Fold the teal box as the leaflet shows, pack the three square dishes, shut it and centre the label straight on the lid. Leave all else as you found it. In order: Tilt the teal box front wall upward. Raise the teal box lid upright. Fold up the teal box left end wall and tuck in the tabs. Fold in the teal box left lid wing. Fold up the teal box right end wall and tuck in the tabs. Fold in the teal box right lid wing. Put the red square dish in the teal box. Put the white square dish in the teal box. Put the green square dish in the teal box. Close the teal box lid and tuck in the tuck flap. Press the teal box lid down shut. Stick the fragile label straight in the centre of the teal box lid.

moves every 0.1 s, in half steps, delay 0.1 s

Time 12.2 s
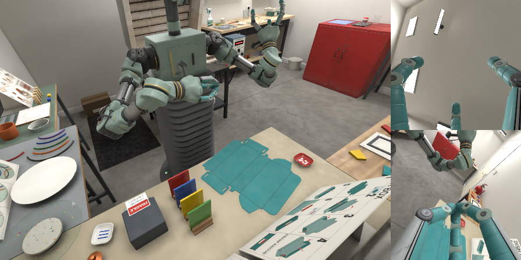C539 R514580410579525556561487422000t500492646i506503647m494503647e413605395 L581538499504425566401487491120t500568647i559466647m441466647e595621513

L427608302631428519500e497524587
L431610309629434504500e503510577
L441606324621446490500e508496562
L451598339609462481500e514486548
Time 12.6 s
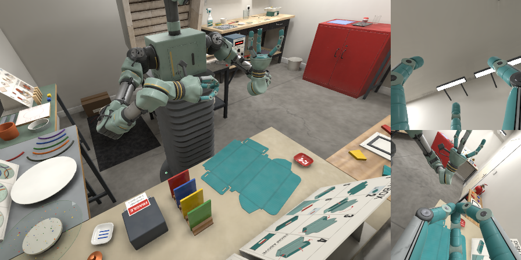C539 R514580410579525556561487422000t500492646i506503647m494503647e413605395 L571551471502401513412492454120t500568647i559466647m441466647e594626527

L457594354602476476500e517478537
Ri496497497 L459594369593486474500e517474529
L458598383589496474500e520472526
L458600400583504472500e519470521
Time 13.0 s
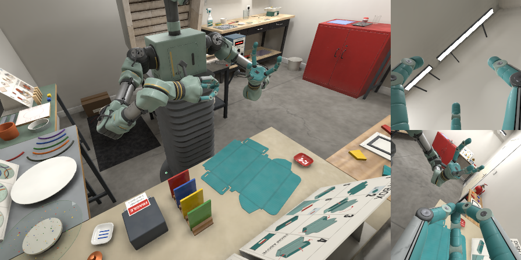C539 R514580410579525556561487422000t500492646i506503647m494503647e413605395 L564567445495409458422530445120t500568647i559466647m441466647e596624534

Rm504497497 L456604417580512474500e518470519
L456602433575518475500e519470517
L456598449571524479500e518470515
L459594461566528482500e516472512
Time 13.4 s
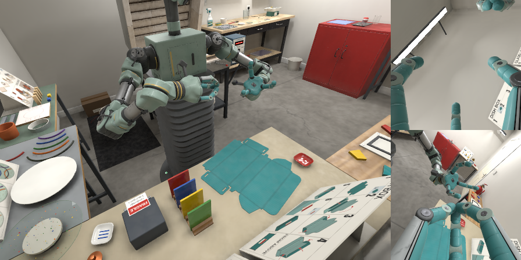C539 R514580410579525556561487422000t500492646i507503647m493503647e413605395 L556586428480441422428563471120t500568647i559466647m441466647e598621537

L463586475564528486500e515472510
L469578483559528491500e514472508
L475570493557528495500e513472506
L483562498556526497500e512474505
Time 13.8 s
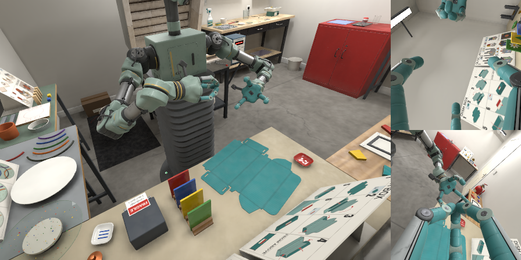C539 R514580410579525556561487422000t500492646i507503646m493503646e413605395 L550601423464471411431572504120t500568647i559466647m441466647e600617539

L492554502555524498500e511476503
L499546505554520501500e512476500
L505538509550516503500e512478500
L510534510550512503500e511478498
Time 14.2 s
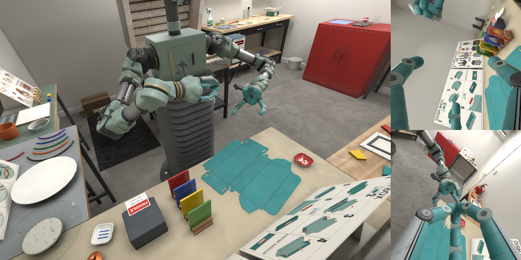C539 R514580410579525556561487422000t500492646i507503646m493503646e413605395 L549611423453496412433566533120t500568647i559466647m441466647e602613541

L518532511549506504500e509480499
L521528513549504504500e508482498
L525526515546500503500e507484500
L529524518544498504500e506484499
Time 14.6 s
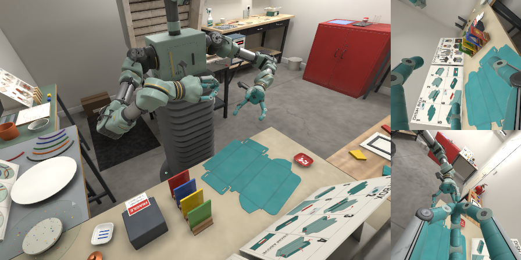C539 R514580410579525556561487422000t500492646i507503646m493503646e413605395 L551616424449515415433555550120t500568647i559466647m441466647e604609541

L532522519543496503500e506484499
L534520519540494502500e506484499
L534516519538492501500e506486499
L534514519535490501500e506486499
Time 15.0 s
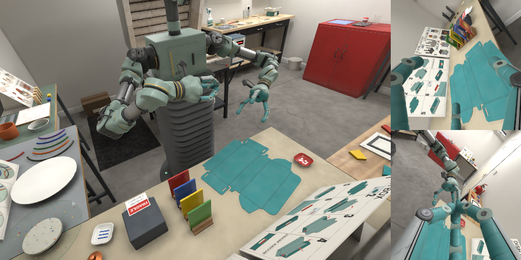C539 R514580410579525556561487422000t500492646i507503646m493503646e413605395 L556621427450534420432541560120t500568647i559466647m441466647e605607542

L533512520532488500500e505488497
Rt500504499 L533510520530488499500e505486497
Rm505496498 L531510521528488500500e503490498
L530506520525490499500e503492498
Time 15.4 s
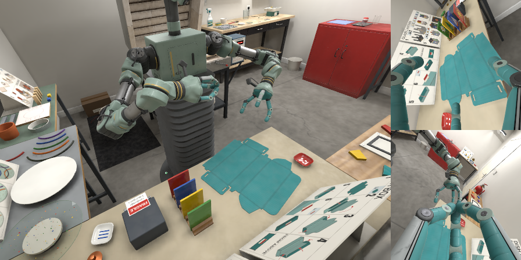C539 R514580410579525556561487422000t500492647i507503647m493503647e413605395 L562624431455549425427529563120t500568647i559466647m441466647e605604542

L529504518523490500500e502494496
Rm505496497 L526504517521490500500e502494496
L523502516518490499500e502494496
L520502514515490498500e501494495
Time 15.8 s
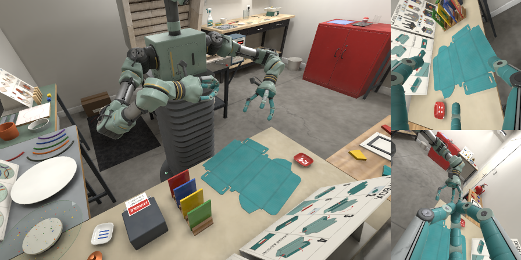C539 R514580410579525556561487422000t500492647i507503647m494503647e413605395 L567625433459558429424521562120t500568647i559466647m441466647e606603543

L517500513513492499500e501496495
Ri495496498 L513500511511494498500e500498493
L509500508509496499500
Ri495496497 L507498508506496499500
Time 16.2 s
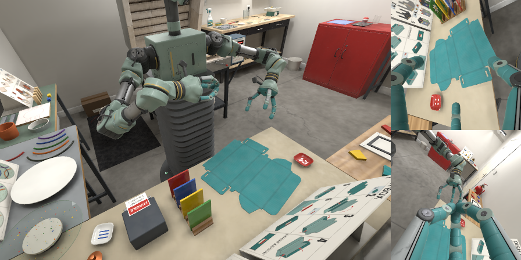C539 R514580410579525556561487422000t500492647i507503647m494503647e413605395 L570626435462563432422517560120t500568647i559466647m441466647e606602543

L503498505
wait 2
Rm504497497
hold
Rt500503498
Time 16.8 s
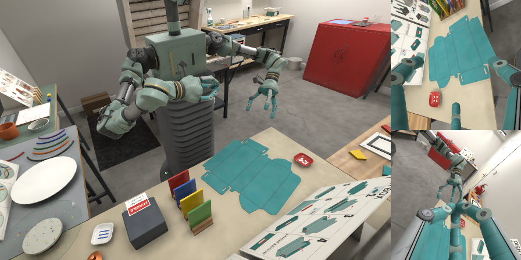C539 R514580410579525556561487422000t500492647i506503647m493503647e413605395 L571626436463564433421516559120t500568647i559466647m441466647e606601543

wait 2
R498496504502500499500
R499492505504500500500
R501484509509500499500e502498499
R504476511516500500500e505494497
R506468515522502499500m505497497e502490496
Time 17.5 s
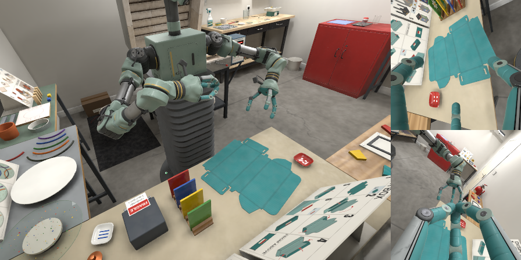C539 R514579410579524557561488421000t500492647i506503647m493503647e413605395 L571626436463564433421516559120t500568647i559466647m441466647e606601543

R508462518530502499500e505494497
R508454521537502500500e505494497
R509446523544500500500e505494497
R509438523551500500500e507492496
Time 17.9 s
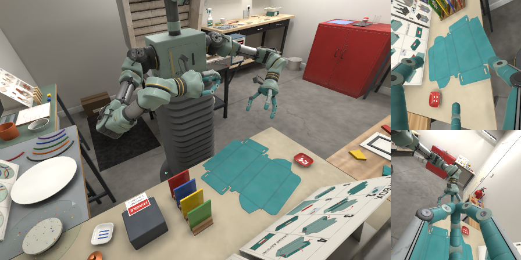C539 R516573413579514559560501420000t500492647i507503647m493503647e413604394 L571626436463564433421516559120t500568647i559466647m441466647e606601543

R510430522558500504500e507490496
R511424519566498506500e509490495
R511418515574498508500e509488495
R510414510581496508500e509488495
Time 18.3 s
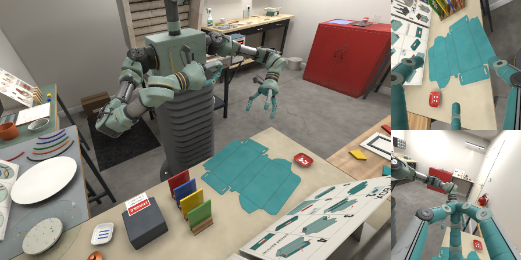C539 R518562416579497561560527424000t500492647i507503647m493503647e414602394 L571626436463564433421516559120t500568647i559466647m441466647e606601543

R511414503589494513500e509488495
R511414496595492516500e509486495
R514416485602490520500e509486495
R518420476608490523500e509486495
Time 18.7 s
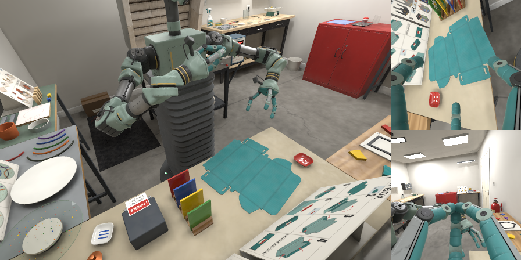C539 R520548416578475557558562448000t500492647i507503647m493503647e414600393 L571626436463564433421516559120t500568647i559466647m441466647e606601543

R521428465613488527500e509484495
R525438455619486530500e510482494
R529452446623484533500e506482494
R535470440629482536500
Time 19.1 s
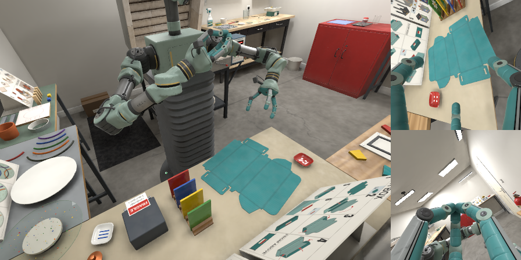C539 R524537410580456541549587498000t500492647i507503647m493503647e415597392 L571626436463564433421516559120t500568647i559466647m441466647e606601543

R541490435632482539500
R545510430635484542500
R548534431636486543500
R549558432639490544500
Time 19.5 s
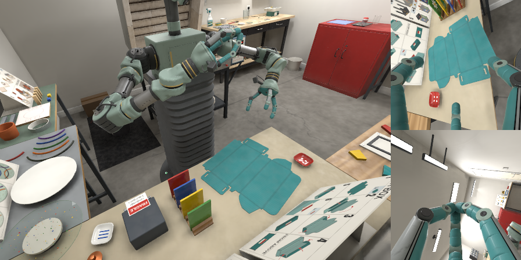C539 R531535399587453516528574561000t500492647i507503647m493503647e416594391 L571626436463564433421516559120t500568647i559466647m441466647e606601543

R547582438638496547500
R541606444636502551500
R531626454630508552500
R517638462621516553500
